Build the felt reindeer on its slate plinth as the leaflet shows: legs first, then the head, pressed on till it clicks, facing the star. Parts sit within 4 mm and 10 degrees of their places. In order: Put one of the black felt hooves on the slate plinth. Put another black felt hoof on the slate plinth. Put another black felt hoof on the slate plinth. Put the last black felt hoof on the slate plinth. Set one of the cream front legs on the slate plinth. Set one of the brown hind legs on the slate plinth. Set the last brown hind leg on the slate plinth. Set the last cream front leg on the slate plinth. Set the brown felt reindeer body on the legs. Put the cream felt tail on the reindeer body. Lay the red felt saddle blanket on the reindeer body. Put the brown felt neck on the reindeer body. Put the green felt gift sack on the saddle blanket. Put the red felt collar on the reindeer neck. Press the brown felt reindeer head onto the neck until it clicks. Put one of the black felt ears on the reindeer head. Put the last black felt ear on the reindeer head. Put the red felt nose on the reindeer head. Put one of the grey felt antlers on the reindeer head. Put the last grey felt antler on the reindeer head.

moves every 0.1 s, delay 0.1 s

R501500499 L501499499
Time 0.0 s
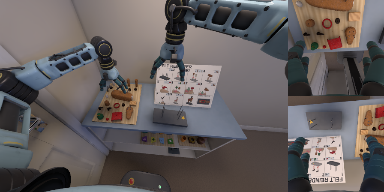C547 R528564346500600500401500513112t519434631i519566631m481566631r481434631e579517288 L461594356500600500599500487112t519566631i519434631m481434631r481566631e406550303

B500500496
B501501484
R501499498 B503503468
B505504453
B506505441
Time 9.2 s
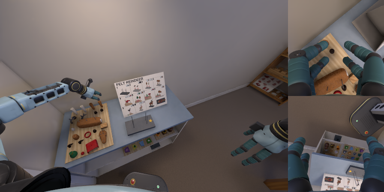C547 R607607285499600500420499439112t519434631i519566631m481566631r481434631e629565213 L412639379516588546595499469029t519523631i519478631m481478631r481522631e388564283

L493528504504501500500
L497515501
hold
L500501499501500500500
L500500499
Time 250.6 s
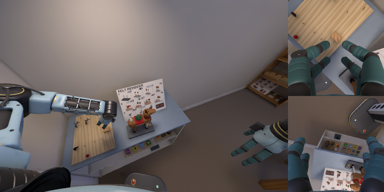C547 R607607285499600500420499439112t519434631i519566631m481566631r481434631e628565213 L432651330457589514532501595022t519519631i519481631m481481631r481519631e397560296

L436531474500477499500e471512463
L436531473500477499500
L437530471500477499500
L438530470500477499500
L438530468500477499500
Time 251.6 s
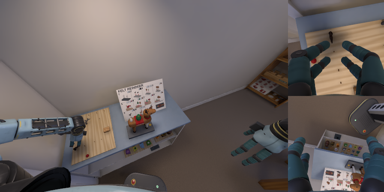C547 R607607286499600500420499439112t519434631i519566631m481566631r481434631e629565213 L386674307459590488474501596022t519519631i519481631m481481631r481519631e383564273

L471529483501489500500
L486521491
hold
L499504498
hold
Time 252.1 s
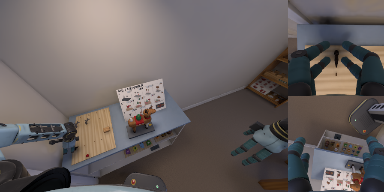C547 R607607286499600500420499439112t519434631i519566631m481566631r481434631e629565213 L376683301461591483462501592022t519519631i519481631m481481631r481519631e384567275

hold
hold
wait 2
L501500499
hold
L501499499
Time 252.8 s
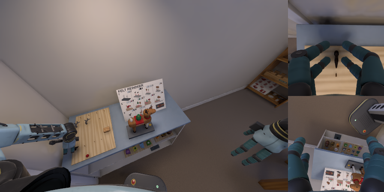C547 R607607286499600500420499439112t519434631i519566631m481566631r481434631e629565213 L376684301461591483462500592022t519519631i519481631m481481631r481519631e384567275

L501499499
hold
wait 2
L500506500
L499512501
L499517501
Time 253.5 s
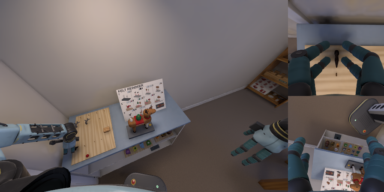C547 R607607286499600500420499439112t519434631i519566631m481566631r481434631e629565213 L376684302461591483462500592022t519519631i519481631m481481631r481519631e385568276

L500518501
L501513500
hold
hold
hold
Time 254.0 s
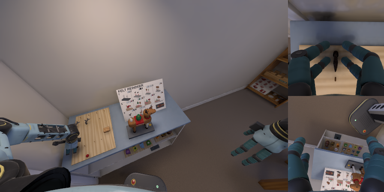C547 R607607286499600500420499439112t519434631i519566631m481566631r481434631e629565213 L376690302461591483462501592022t519519631i519481631m481481631r481519631e387571279

hold
hold
Lt500495500i500504500m500505500r500495500
hold
Li500504500r500495500
Lt500495500i500504500m500505500r500495500
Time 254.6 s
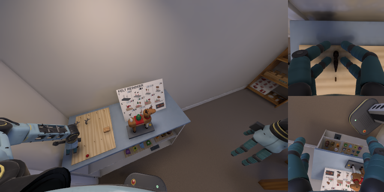C547 R607607286499600500420499439112t519434631i519566631m481566631r481434631e629565213 L377690302461591483462500592015t519515631i519484631m481484631r481515631e387571279

Li500504500m500505500r500495500
Lt500495500i500504500m500505500r500495500
Lt500495500i500504500m500505500r500495500
Lt500495500i500504500m500500499r500499500
Lt500495500i500504500m500500499r500500499
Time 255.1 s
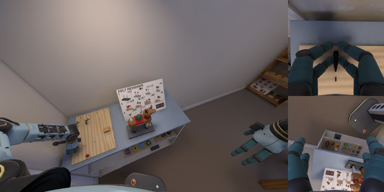C547 R607607286499600500420499439112t519434631i519566631m481566631r481434631e629565213 L377690302461591483462500592002t519508631i519489631m481489632r481511632e387571279

Li500504500r500500499
L500498499i500505500
L500488499i500502499m500502499r500497499
L501475500t500497499i500504498m500504499r500495499
L510463506500497500500t500496498r500494498
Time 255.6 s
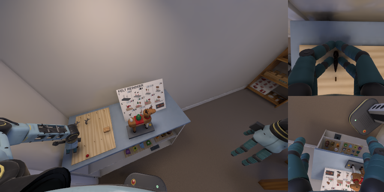C547 R607607286499600500420499439112t519434631i519566631m481566631r481434631e629565213 L377688302461591483462500592000t519505632i519492631m481488631r481511631e386569277

L522458513501492500500m500504499
L537459523501486500500
L548464530500482500500
L555468535500480500500
L558470536500479499500
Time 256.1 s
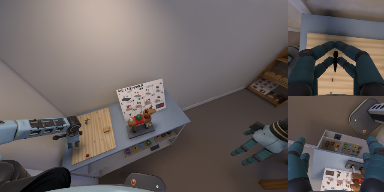C547 R607607286499600500420499439112t519434631i519566631m481566631r481434631e629565214 L388673309464591479449499586000t519504631i519491631m481489631r481509631e385565278

L559470535500479499500
L559470534500478499500r500496499
L560470532500478499500t500498499
L561470531501478499500
L562470529501479499500
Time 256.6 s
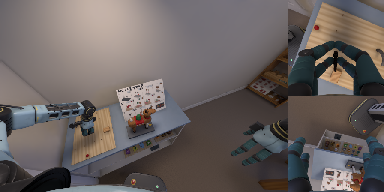C547 R607607285499600500420499439112t519434631i519566631m481566631r481434631e629565213 L411662323472591470426499568000t519504631i519492631m481489631r481509631e392566289

L562471527501479499500
L562470525501479499500
L563470523500478499500
L564470521501478499500e532497528
L564471520501478499500
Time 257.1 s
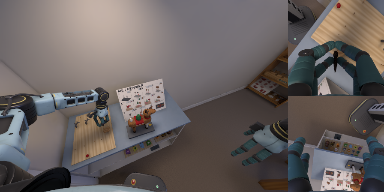C547 R607607285499600500420499439112t519434631i519566631m481566631r481434631e628565213 L435650334482592465410499544000t519505631i519492631m481489631r481509631e403567300

L564470519501478499500
L565470516501478499500
L565470514501479499500
L566471512501479499500
L566471510501479499500i500503499e538495518
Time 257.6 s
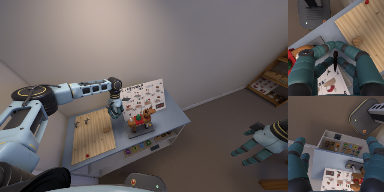C547 R607607285499600500420499439112t519434631i519566631m481566631r481434631e628565213 L461638341493592462401499515000t519505631i519492631m481489631r481509631e416565309

L566471509501478499500t500498499e538492516
L566471507501478499500
L566471506501478499500i500503498
L566471505501479499500
L564473505501480499500
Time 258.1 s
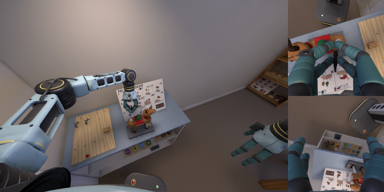C547 R607607285499600500420499439112t519434631i519566631m481566631r481434631e628565213 L488628345504593463401499486000t519505631i519491631m481489631r481509631e431563315

L552482503501483499500
L538492502501487499500
L521498500
L509501500
L502500499501499500500
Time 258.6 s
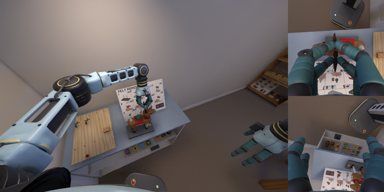C547 R606607285499600500420499439112t519434631i519566631m481566631r481434631e628565213 L505622347512593465406500467000t519504631i519491631m481489631r481509631e441562316

hold
hold
hold
hold
hold
L497500499
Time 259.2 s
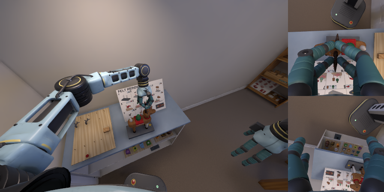C547 R607607285499600500420499439112t519434631i519566631m481566631r481434631e628565213 L506622347512593466406500467000t519504631i519491631m481489631r481509631e441562316

hold
L497500499
hold
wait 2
L497502499501499499500e497499500
L497505500501498499500e496500499
